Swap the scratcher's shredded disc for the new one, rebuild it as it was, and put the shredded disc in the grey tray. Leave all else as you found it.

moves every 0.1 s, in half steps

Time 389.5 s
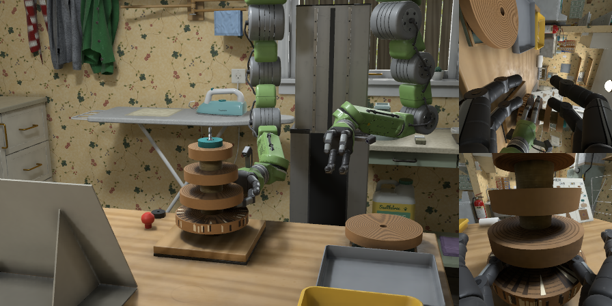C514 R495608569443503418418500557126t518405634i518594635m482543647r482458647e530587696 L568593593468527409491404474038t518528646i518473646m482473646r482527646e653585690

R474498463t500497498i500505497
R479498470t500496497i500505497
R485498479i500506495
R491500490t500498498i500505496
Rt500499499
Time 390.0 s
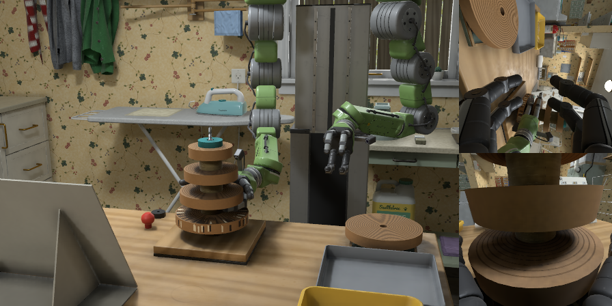C514 R490608562443503418418500557126t518400630i518603629m482543647r482458647e530587688 L568593593468527409491404474038t518528646i518473646m482473646r482527646e653585690

hold
Rt500501500
Rt500501500
hold
Rt500501501
R502498500
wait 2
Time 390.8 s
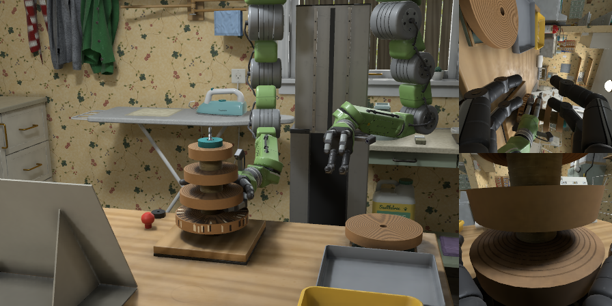C514 R490608562443503418418500557126t518401631i518603628m482543647r482458647e530587688 L568593593468527409491404474038t518528646i518473646m482473646r482527646e653585690

hold
Rt500499499m500489500r500511500
Rm500493502r500507502
Rm500493502r500507502
Rm500493502r500507502
Rt500501501m500491501r500509501
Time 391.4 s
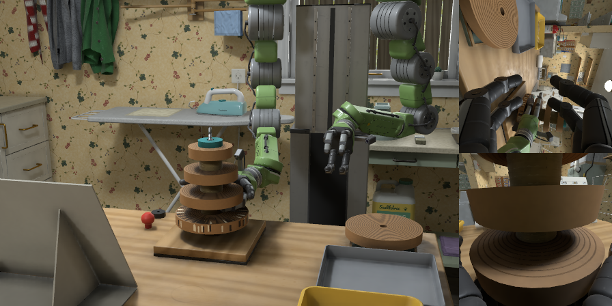C514 R490608562443503418418500557126t518400630i518603628m482535648r482465648e530587688 L568593593468527409491404474038t518528646i518473646m482473646r482527646e653585690

Rm500490500r500510500
Rm500489500r500512499
Rm500489499
hold
R500498502
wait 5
R500496502
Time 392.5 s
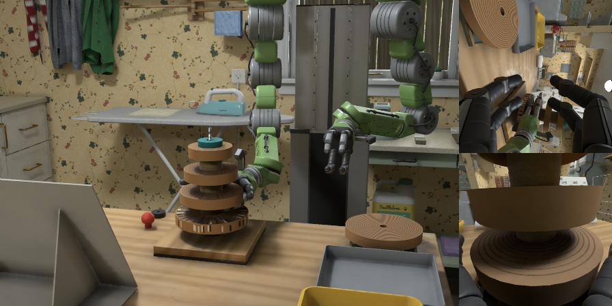C514 R490608562443503418418500557126t518401631i518603628m482533650r482469650e530587688 L568593593468527409491404474038t518528646i518473646m482473646r482527646e653585690

R500486502
R500470502
R502450502
R502436502
R502426502498500502500
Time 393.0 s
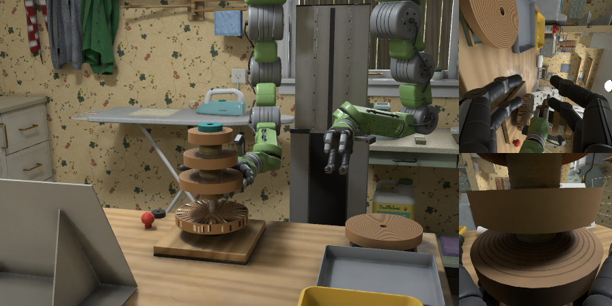C514 R490596562444503418417500557126t518401631i518603628m482533650r482469650e530585690 L568593593468527409491404474038t518528646i518473646m482473646r482527646e653585690

R500420502495500503500
R502420502493500503500
R501424504493500503500
R501430504495500505500
R501438504495500505500
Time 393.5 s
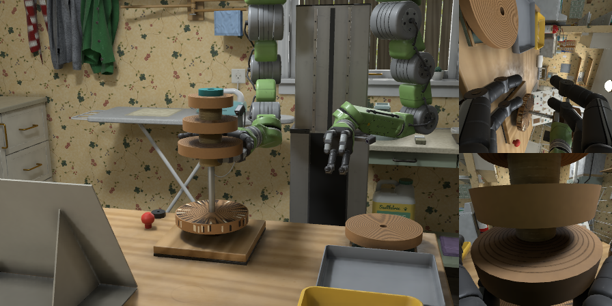C514 R490576562444498417417500556126t518401631i518603628m482533650r482469650e530581691 L568593593468527409491404474038t518528646i518473646m482473646r482527646e653585690

R501442504493500503500
R501448504493500503500
R501454504493500505500
R502462502
R500468502495500503500
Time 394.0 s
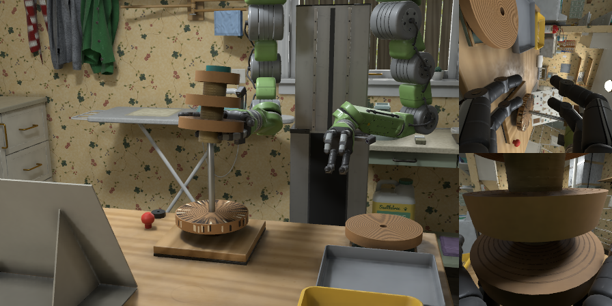C514 R491564563444492418417500556126t518401631i518603628m482533650r482469650e530579691 L568593593468527409491404474038t518528646i518473646m482473646r482527646e653585690

R500476502495500503500
R500486502
R502492502
hold
hold
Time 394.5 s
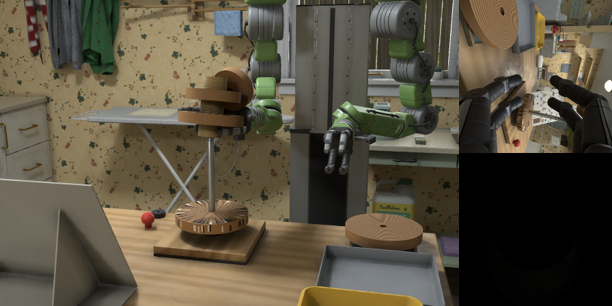C514 R491562563444490418417500556126t518401631i518603628m482533650r482469650e530579690 L568593593468527409491404474038t518528646i518473646m482473646r482527646e653585690

hold
L495484503497504493500t500503500i500496500m500496500r500504500
L489468506494508485500t500509500i500491500m500491500r500509500
L485452508493512479500t500513500i500487500m500487500r500513500
L482442509490514472500
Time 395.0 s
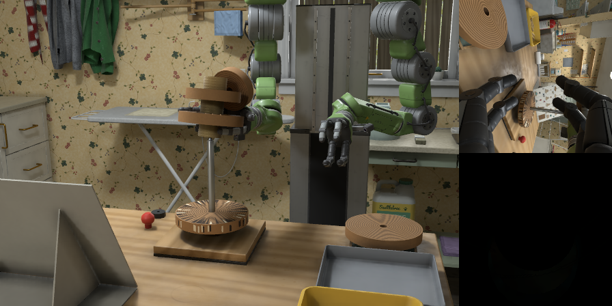C514 R491562563444490418417500556126t518401631i518603628m482533650r482469650e530579690 L566585594465528410477405479059t518538647i518463646m482463646r482537646e652585689

L480436511489514470500
L478436511489516470500
L478436509491516470500
Re500502500 L478436509491516468500e465496478
L478434511489516468500
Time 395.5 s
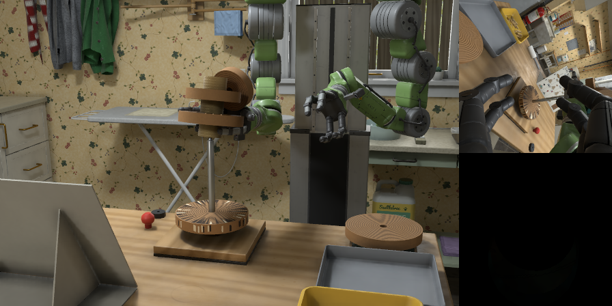C514 R491562563444490418417500556126t518401631i518603628m482533650r482469650e530580690 L559568596461530413448415494065t518541647i518460646m482460646r482540646e645585683

L480434509489516470500
L480436509489516470500
L478438509489516470500
L474440508489516470500
L473444506489516470500
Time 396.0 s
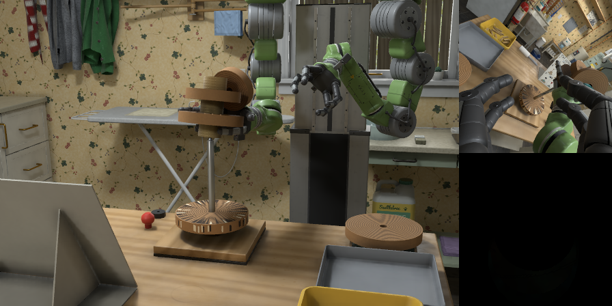C514 R491562563444490418417500556126t518401631i518603628m482533650r482469650e530580690 L553551598457533416426434512065t518541647i518460646m482460646r482540646e631584676

L469448503489516468500
L465454500489516468500
L462458498491516470500
L460462495491516470500
L456468495489518470500
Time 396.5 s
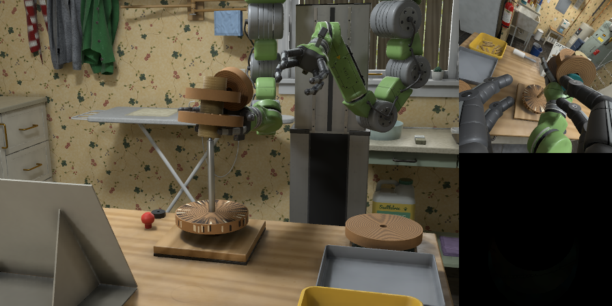C514 R491562563444490418417500556126t518401631i518603628m482533650r482469650e530580690 L542540596456539419413461529065t518541647i518460646m482460646r482540646e614577668

L455470493489518470500
L455472493489516470500
L453474492489516470500
L448478494490516472500
L448480497490516472500
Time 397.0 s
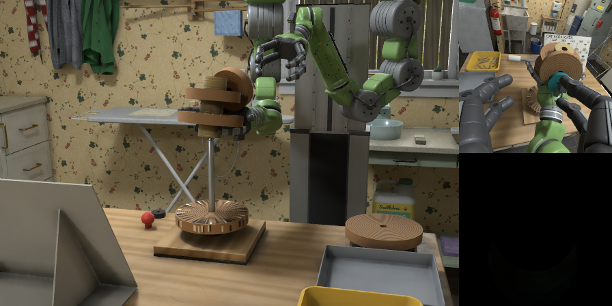C514 R491562563444490418417500556126t518401631i518603628m482533650r482469650e530580690 L528533594456544422411490545065t518541647i518460646m482460646r482540646e599568662

L450490506491512478500
L453502515494508487500
L458512523
L465518527498502500500
L474518522500502500500
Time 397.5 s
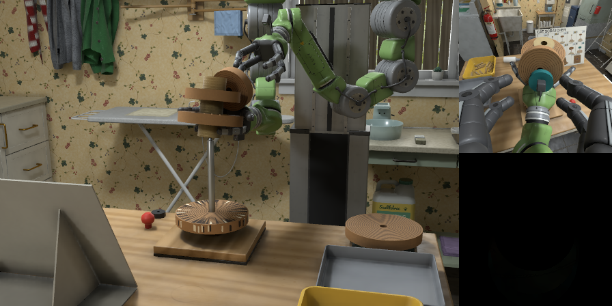C514 R490562563444490418417500556126t518401631i518603628m482533650r482469650e530580691 L515536598456545423413501550065t518541647i518460646m482460646r482540646e592565662

L483510515
L492504509
hold
hold
hold
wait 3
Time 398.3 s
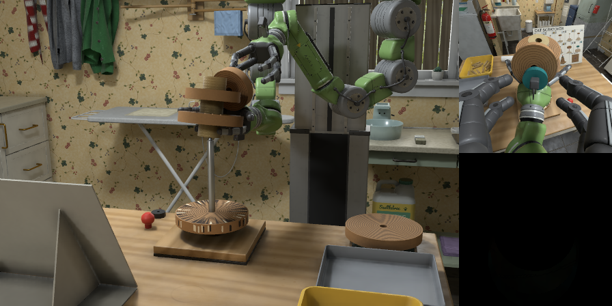C514 R490562563444490418417500556126t518401631i518603628m482533650r482469650e530580691 L513537599456546423413500550065t518541647i518460646m482460646r482540646e591565663

L504498501
hold
L504498503
hold
Re501508496 L502500502e492508497
L499506496498502502500e499514496
L496514487495504503500
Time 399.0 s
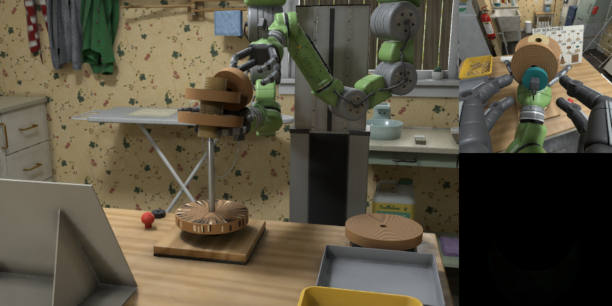C514 R490562563444490418417500556126t518401631i518603628m482533650r482469650e530581690 L513538598454544423414500551065t518541647i518460646m482460646r482540646e591567662

L495518483493504503500
L495522481493504503500
L495522483495504503500
L493522483495504503500
L492518485495504503500
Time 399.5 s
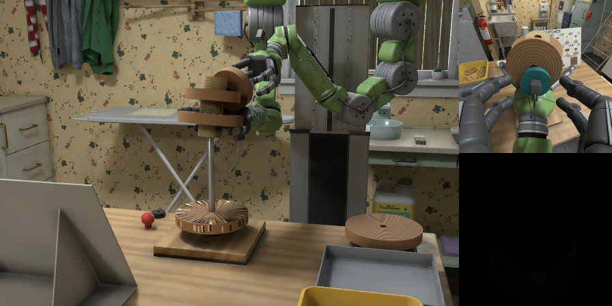C514 R491562563444490418417500556126t518401631i518603628m482533650r482469650e530581690 L510545593451540423416500554065t518541647i518460646m482460646r482540646e594571662

L494514487
L494510487498502502500
L494506487
L494506489
L494504489
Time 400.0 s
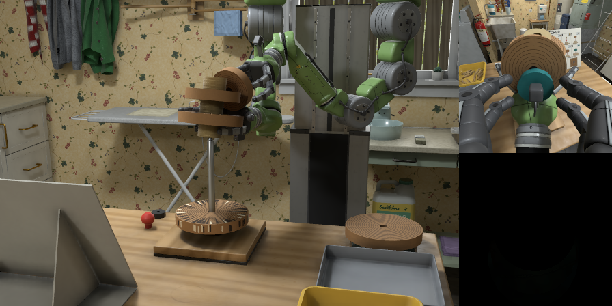C514 R490562563444490418417500556126t518401631i518603628m482533650r482469650e530581690 L508547589449538423416500555065t518541647i518460646m482460646r482540646e594573660

L494504489
L495504491
L499502496
hold
hold
